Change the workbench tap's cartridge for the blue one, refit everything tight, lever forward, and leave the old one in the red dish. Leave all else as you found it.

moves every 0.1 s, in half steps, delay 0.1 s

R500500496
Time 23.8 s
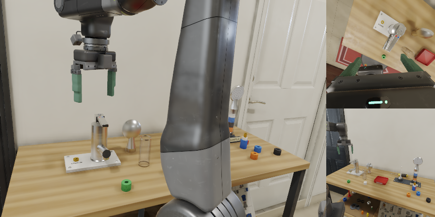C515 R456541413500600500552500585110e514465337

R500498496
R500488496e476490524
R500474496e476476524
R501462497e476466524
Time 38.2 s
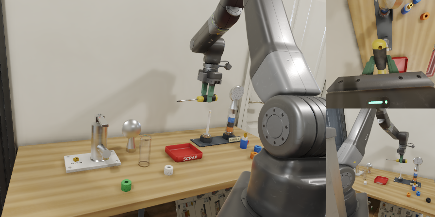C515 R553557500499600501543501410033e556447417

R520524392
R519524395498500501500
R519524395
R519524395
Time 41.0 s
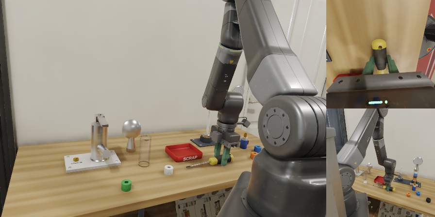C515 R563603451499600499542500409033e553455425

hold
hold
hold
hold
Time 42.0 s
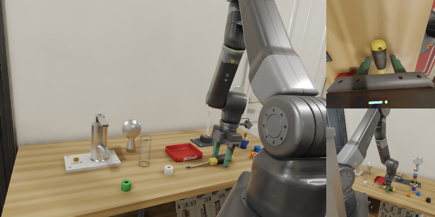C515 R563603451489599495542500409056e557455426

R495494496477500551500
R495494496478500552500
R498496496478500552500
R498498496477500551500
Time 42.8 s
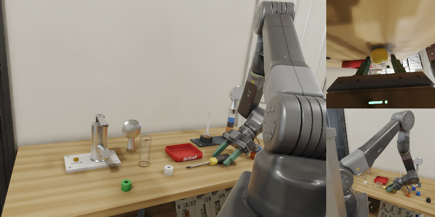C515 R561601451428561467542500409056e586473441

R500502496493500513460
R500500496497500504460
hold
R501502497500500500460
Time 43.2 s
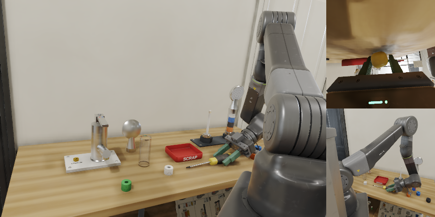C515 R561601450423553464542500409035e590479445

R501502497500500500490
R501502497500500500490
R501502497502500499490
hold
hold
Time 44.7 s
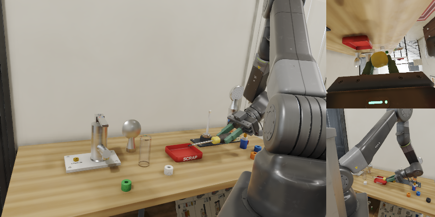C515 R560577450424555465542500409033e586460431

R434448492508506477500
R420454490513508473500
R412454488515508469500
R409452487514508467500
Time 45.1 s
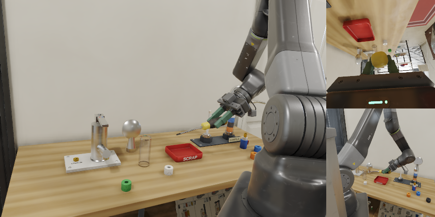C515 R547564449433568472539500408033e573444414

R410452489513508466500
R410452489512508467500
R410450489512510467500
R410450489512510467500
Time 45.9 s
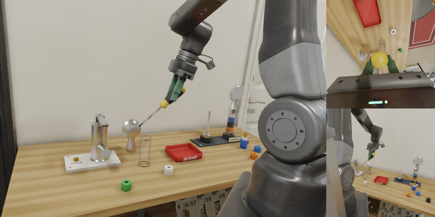C515 R508543445474596493528500404033e553429377

R410450484509510466500
R411448486508510464500
R411448486506508465500
R413448485506508465500
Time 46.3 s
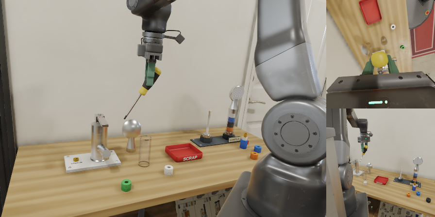C515 R488531443501600500521500402033e543431374

R412446483506510465500
R412446483506510465500
R415448484505508466500
R422454485503508467500
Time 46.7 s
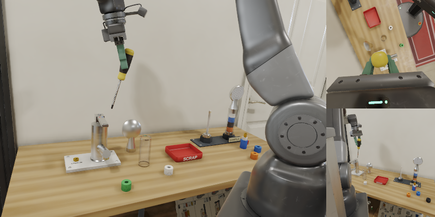C515 R469519440527596504514500401033e525438377

R437472488502506474500
R456498489501504481500
R478526493501502488500
R491546496
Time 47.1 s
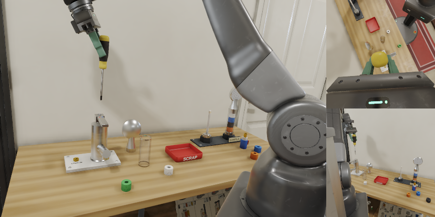C515 R454513438546589505510500400033e506450380

R498546496501500497500
R500532496
R502516495500500500500
R503506496
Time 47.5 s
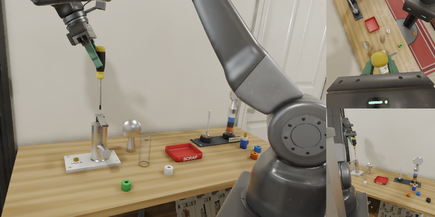C515 R453521438549587505509500400033e503453381

hold
hold
R500502496
R500504496500498500500
R501508497500496500500
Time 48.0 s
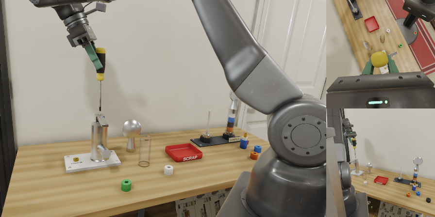C515 R453522438549587505509500400033e503454381

R499510498500496500500
R499512498
R500514496
R502512495
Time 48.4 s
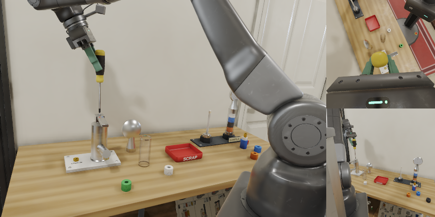C515 R453524438548587505512500401033e502454381

R502508495
hold
hold
R501508497500490500500
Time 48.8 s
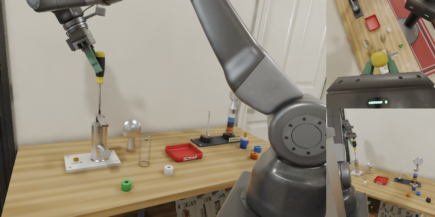C515 R453525438549587506512500401033e502454381

R501508497501478502500
R503508496501464502500
R503506496501452502500
R501506497500444500500
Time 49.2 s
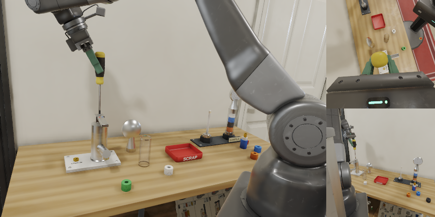C515 R453525438546587516531501405033e503452379

R501506497499442498500
R501506497497440499500
R501506497498440501500
R500506496500438500500
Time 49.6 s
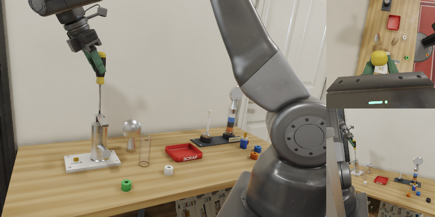C515 R453525439536587533567500425032e509446374

R500506496499440498500
R500506496499440498500
R501506497497442499500
R500506496497442499500
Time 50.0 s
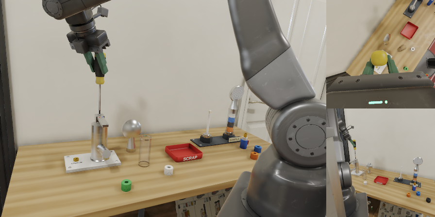C515 R452525439518587546592501461031e518440369

R500506496499442498500
R502506495499442498500
R502506495499442498500
R503506496499442498500
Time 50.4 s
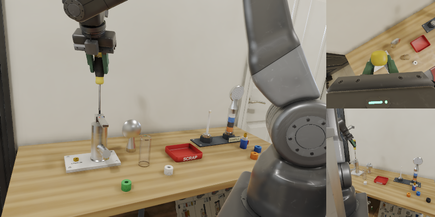C515 R452525439498587549600501503031e527435367

R503506496498442496500
R503506496498442496500
R502506495499442498500
R502506495501442497500
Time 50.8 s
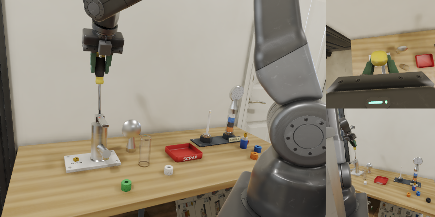C515 R452525439478587543590501545031e535432366

R502506495501442497500
R502506495501442497500
R503506496501442497500
R502506495501442497500
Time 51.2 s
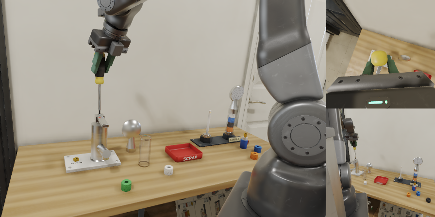C515 R452525438461587530563501578031e540430367

R502506495501442497500
R502506495502442499500
R502506495502442499500
R500506496504442498500
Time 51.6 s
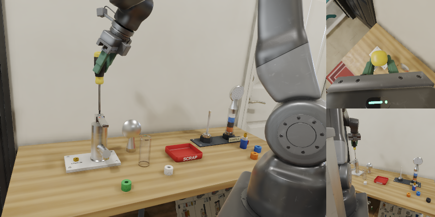C515 R452525438452587511525501597031e542430370

R500506496504442498500
R501506497502442499500
R503506496502442499500
R502506495503442501500
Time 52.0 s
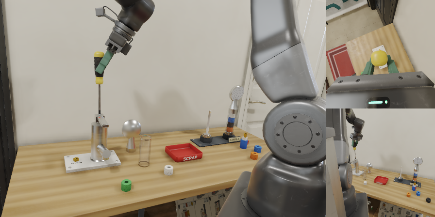C515 R452525438452587491482501598031e539432376

R502506495503446501500
R501506497503460501500
R501504497503474501500
R500498496503486501500
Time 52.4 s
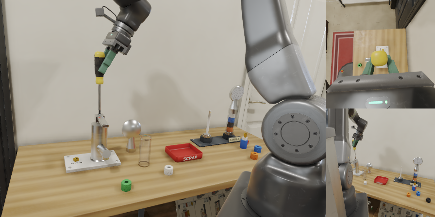C515 R452525438458587475451501587031e535435382

R500488496
R501480497
R503480496
hold
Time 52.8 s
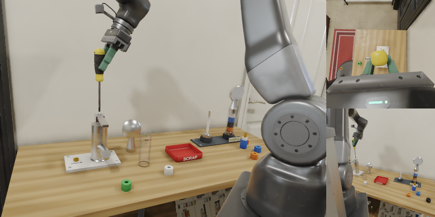C515 R452522438459587475447500585031e535435382

R500498496
hold
hold
R501494497
R501486497
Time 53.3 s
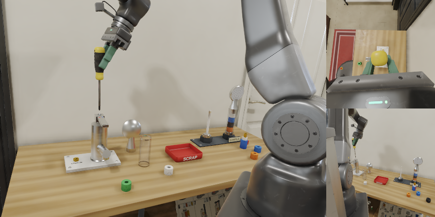C515 R452521438459587474447500585031e535435382

R503476496
R507472496501504497500
R520486499503516494500
R533506503506528490500
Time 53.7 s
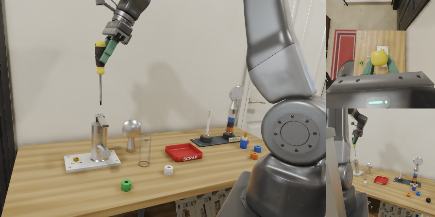C515 R453517438459588476449500586031e536434381

R553530506509542482500
R566548510507552476500
R576558512506558472500
R581560511505560470500
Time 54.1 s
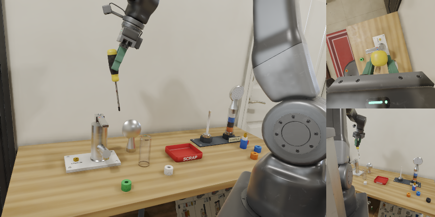C515 R465524440467594493480501598031e541431376

R583560508502562470500
R582558506497562470500
R584558505494562472500
R583558503489564472500
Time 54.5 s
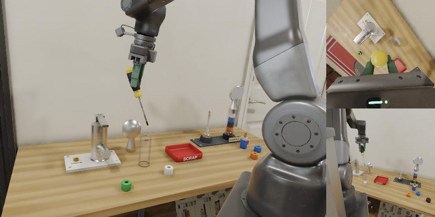C515 R482536443488599503526500597031e542431375

R582558502488564473500
R581558502484562474500
R580558498482562478500
R579556499480562479500
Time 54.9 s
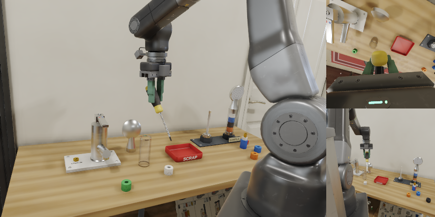C515 R500549444507600493567500574031e539434381

R578554497477562483500
R575554496476562485500
R572554496474562489500
R571554496473560492500
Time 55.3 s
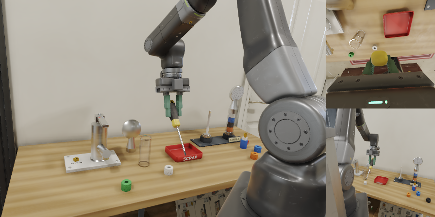C515 R516561445511595472593500536031e537439394

R570554499470560495500
R570554499471562497500
R567554498471562502500
R565552499472560506500
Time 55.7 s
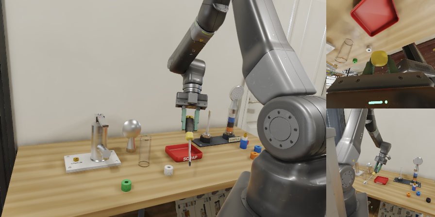C515 R531573445495586450599500490031e542447411

R563552503472560508500
R564552505474562511500
R565552506476562515500
R564552509477562517500
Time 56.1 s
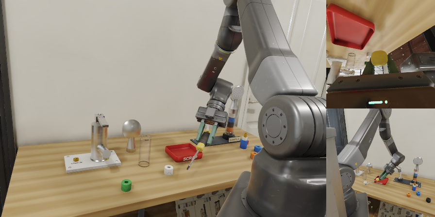C515 R545584446463573443584500446031e557457428

R560550511481560519500
R558546510483556520500
R548540509489544517500
R535536506493532513500
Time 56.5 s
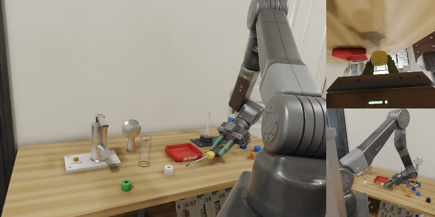C515 R558594449431558456554500416031e579470440

R519530501495520507500
R509522500497510504500
R504514498
R501510497
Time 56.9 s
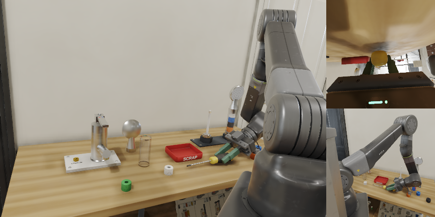C515 R561600450423553464543500409031e590478444

hold
hold
R501504497
R501506497
hold
hold
R501506497502500499525
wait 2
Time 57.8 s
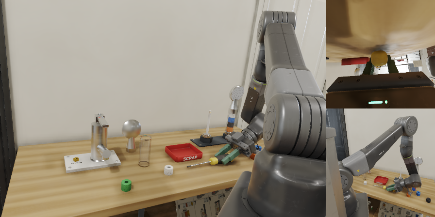C515 R561600450423553464543500410031e590479445

hold
hold
hold
hold
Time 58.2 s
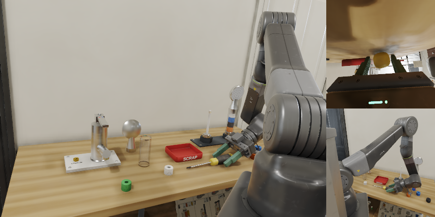C515 R561601450423553464543500410056e590480445

hold
R501490497
R501476497
R498454496
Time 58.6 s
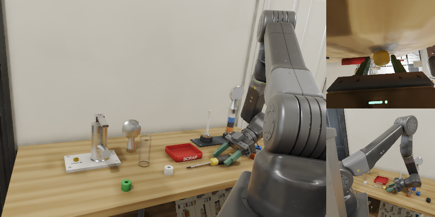C515 R561599450423553464543500410056e590479444

R494438497499500498474
R479438495502504495500
R461448496504506491500
R439462492506510486500
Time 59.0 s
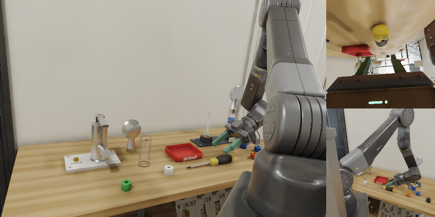C515 R558587450424556466541500409056e587468438

R420472490509512482500
R408476488509514479500
R403476488507516476500
R403474488507516476500
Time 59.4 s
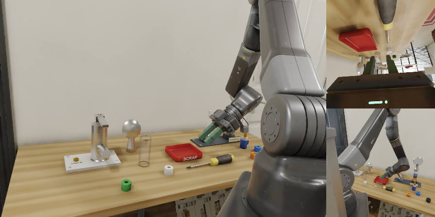C515 R540581448431568476532500405030e573454427

R403474488507516476500
R403474488507516476500
R403472488507516476500
R403472488507516474500
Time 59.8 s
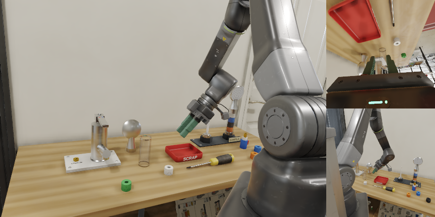C515 R519575446443581487521500402030e556443411

R405472487505516475500
R405472487503518476500
R405474487502518474500
R402472486502516474500
